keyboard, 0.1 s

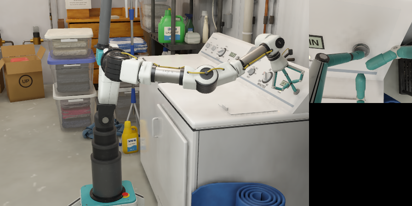R 676 508 1705, 59 81 9, -13 21 -97, 10, tips 0 2 199, 14 8 146, -13 8 146. Base. Camera 1515, 0 32 95, 100 0 0

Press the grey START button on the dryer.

-
